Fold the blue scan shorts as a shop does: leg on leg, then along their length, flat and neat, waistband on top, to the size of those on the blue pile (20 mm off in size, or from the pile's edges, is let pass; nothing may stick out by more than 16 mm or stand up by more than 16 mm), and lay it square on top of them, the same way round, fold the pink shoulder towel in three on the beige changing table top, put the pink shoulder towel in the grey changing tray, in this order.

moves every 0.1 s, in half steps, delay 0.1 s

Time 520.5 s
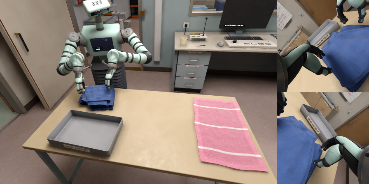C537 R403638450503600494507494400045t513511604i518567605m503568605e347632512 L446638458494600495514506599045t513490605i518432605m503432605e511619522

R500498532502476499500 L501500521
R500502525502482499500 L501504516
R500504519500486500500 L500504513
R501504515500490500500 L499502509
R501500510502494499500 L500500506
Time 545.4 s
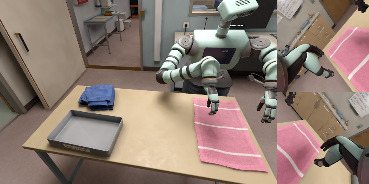C537 R580624378502600497492497400040t513513604i517565605m503566605e533618447 L631624367497600497530504595062t513498604i517424605m504424605e705610412

hold
R497498499t500504500i500496500m500495500 L497498499t500494500i500506500m500506500
R497500492t501511499i500493499m500496499 L497500492t500489500i500511500m500511500
R492502484t500501500i500498500m500498500 L495502485t500488500i500512500m500512500
R487504475498502501500t500506499i500496499m500497499 L490504476t500498500i500504500m500504500
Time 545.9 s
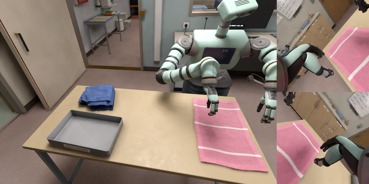C537 R579624378502600497492497400033t513517604i517562605m503563605e533618447 L631624366497600497530504595052t513493605i517429605m504429605e704610412

R482508466t499498501i500501501m500499501 L484508467497498499500t501489499i500507499m500503499
R479514459499502503500 L482512462497496499500t500499500i500502500m500502500
R479518452499504503500 L482518455t500496500i500504500m500504500
R479522450496504501500 L481522452498498501500t500492499i500506500
R480524450496504501500 L481524452498496501500t502475493i500517496m500508498
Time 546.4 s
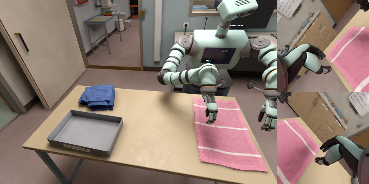C537 R574628367501600497490497401031t513518605i517561606m503562606e536618445 L627628356498600496528504596035t513485604i517437605m504436605e697611411

R480526450 L484524453t500497500i500502500m500501500
R483528451 L485526452497498499500t499507502i500495501
R485530450496502501500 L487530451t499513503i500490502
R487532450 L489534449
R489536449 L491538448t500503500
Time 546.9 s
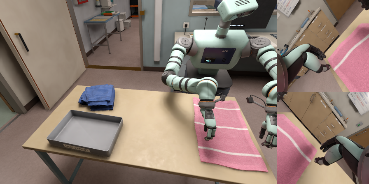C537 R569637352500600495488495401031t512518605i517562606m503561606e542617442 L622636341499600496526504596028t513480605i517440605m504439605e686611410

R492540454 L492540454
R494542460 L493542460
R496544472500500500500 L494542470
R497542484 L498542482
R499536490500500500500 L499536492500500500500
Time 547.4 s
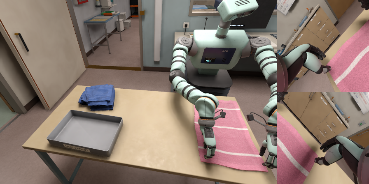C537 R567649339500600496488496401031t512518605i517562606m503561606e553614437 L619649329499600496526504596031t513483605i518438605m504439605e673608411

R501530496 L501530497
R501518502 L503520501
R501510504500500500500 L502508506
L503500508
hold
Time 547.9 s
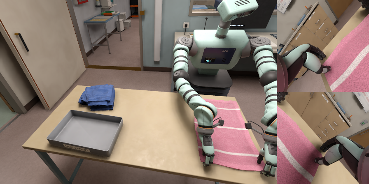C537 R566657337500600496488496401031t512518605i517562606m503561606e557613435 L619657326499600496526504596031t513483605i518438605m504439605e665608413

L503496508
hold
hold
hold
hold
R503496508
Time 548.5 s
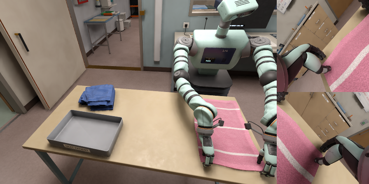C537 R566657337500600496488496401031t512518605i517562606m503561606e558613435 L619657326499600496526504596031t513483605i518438605m504439605e665608413

R503494509
hold
hold
hold
R502498506
R502500506 L503498509
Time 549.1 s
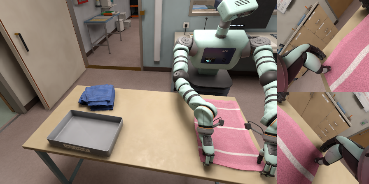C537 R566657337500600496488496401031t512518605i517562606m503561606e557614436 L619657326499600496526504596031t513483605i518438605m504439605e665608413

R500502506
R500504506 L505498507
R500504506
R501504504 L503498508
R501504504t500499500
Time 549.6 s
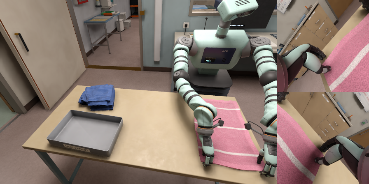C537 R566658337500600496488496401031t512518605i517562606m503561606e557614436 L619657326499600496526504596031t513483605i518438605m504439605e665608413

L502500506
hold
Rt501498500
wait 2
Rt501504500i500494500m500494500 Lt500495500i500505500m500504500
L502498506
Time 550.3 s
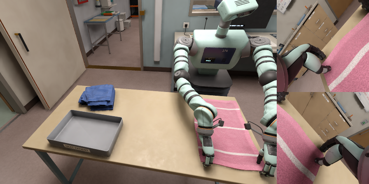C537 R567658337500600497488497401031t512518604i517561606m503561606e558613435 L619658326499600496526504596031t513483604i518439605m504439605e665608414

Ri500493499m500494499 Lt500495500i500505500m500504500
Rt501504500i500493499m500494499 Lt500495500i500505500m499504500
Rt500504500i500494500m500494500 Lt500495500i500505500m499504500
R499504504t500504500 Li500506500m500504500
Rt500505500i500495500m500495500 L501500504t500495500i500506500m500505500
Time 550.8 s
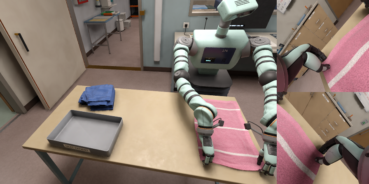C537 R567658337500600496488497401019t512520605i517552606m503552605e558614435 L619658326499600496526504596018t513476605i517447606m503445605e664608414

Rt501506500i500494500m500494500 Lt500495500i500506500m500505500
Rt501506500i500494500m500494500 L502500506t500494500i500506500m500505500
Rt501506500i500494500m500494500 L504502505t500494499i500507499m500505500
Rt500506500i500493499m500494500 Lt501493499i500508499m500505500
Rt500506499i500493498m500494499 Lt500497499i500506499m500505500
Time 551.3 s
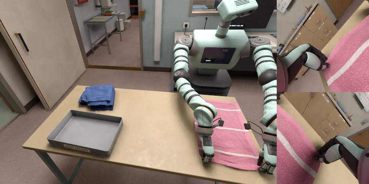C537 R567658337500600496488496401006t512525605i517545606m503544606e558614435 L619658326499600496526504596008t512472605i518452606m503452605e664608414

R499506503t500507499m500494499 Li500503499m500505500
Rt501509497i500494498m501497498 Lm500506500
Rt503526489i498484492m501492495 L502502506i500501499m500506499
Rt506539478i496475485m502488492 Lt501490497i499509497m500503498
R501504502t507542473i496472481m501486491 Lt503473489i498520491m501508495
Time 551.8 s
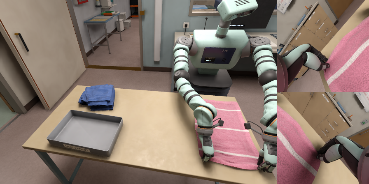C537 R566658337500600496488496401000t513529604i518540605m504539604e558614435 L619658327499600496526504596004t512474605i518456606m503458606e664608414

Rt507540474 Lt506460478i496529483m502512492
Rt507531478 Lt507457473i496530480m502514491
R502498506i497478484 Lt507458473
R502500506 Lm502515490
R499504504t507530479i496478484 Lt507458473i495530480
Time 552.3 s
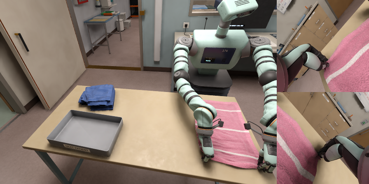C537 R567659337500600496488496401000t512540601i517535603m504537603e558614436 L619658326499600496526504596000t513471604i518458605m503458606e664608414

hold
L504502505
Rt507531478i496477483m501487492 Lm501516490
hold
hold
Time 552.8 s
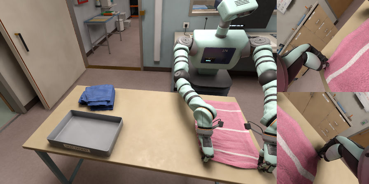C537 R566659337500600496488496401000t512540601i517535603m504536603e558614435 L619658326499600496526504596000t513471604i518458605m503457606e664608414

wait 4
R500498506 L505498507
R500492506 L505492509
R501478508498500501500 L506482511498500501500
R502464512496500501500 L507470514
R505458513496500501500 L506464517496500501500
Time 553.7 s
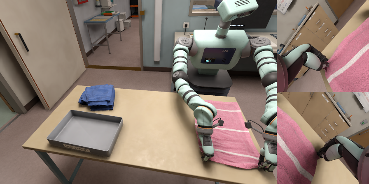C537 R566657338500600495488495401000t512541601i518536603m504537604e556615436 L619655327499600496526504596000t513470604i518458605m503457606e668609413

R503462514 L505466515
R501472510498500501500t507529479 L504476511
R500482506 L503484508
Rt503512494i499492496m500498497
R501496504t502507496i500495498m500499498 L502496506
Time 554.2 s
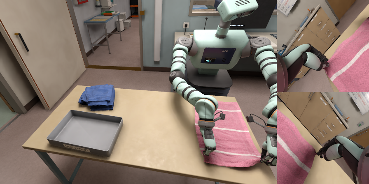C537 R567649339499600493488493401000t512542600i518536603m504537604e552615437 L620649329499600494526506596000t513470604i518458605m503457606e674610412

Rt502511494i500492496m500498498 L502496506498500501500
Rt500500499i501497499m501500500
Rt499495501i500502501m500502501
Rt500493502i504502501
Rt498493501
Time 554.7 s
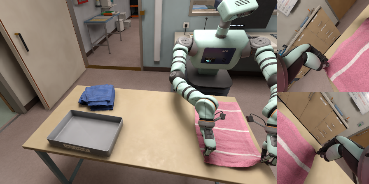C537 R567649339499600493488493401000t512541600i519539604m503539605e552615437 L620649329498600493526507596000t513470604i518458605m503457606e675611411

Ri501502501
R501498502 L502498506
hold
Rt497494501i501502501
hold
Ri502503501
Rt497493502i502505502m499504502
R504498505t496486502i502511502m498512502
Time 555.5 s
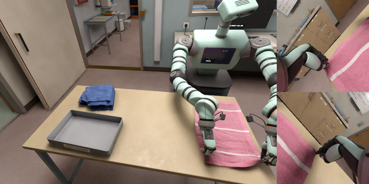C537 R567650339499600493488493401000t512539599i521539605m503538604e553615437 L620649329498600493526507596000t513470604i518458605m503457606e675611411

R506498506t496479502i501518503m499518502
R510498505503500501500t498481502i501519503m500518501
R512500504t501488502i499516501m501513500
R515504506502500499500i499512500
R515506506504500499500t502498501i498506499
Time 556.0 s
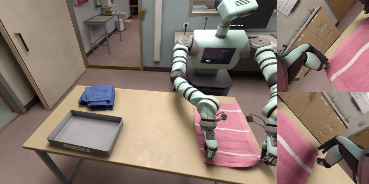C537 R568650339499600495488495401028t509518602i522559609m502558606e554615437 L620649329498600493526507596000t513470604i518458605m503457606e675611411

R510508505t502500501i498505499
R508508506i498504499m501501500
R506510506i499504498
R505512507
R504510505
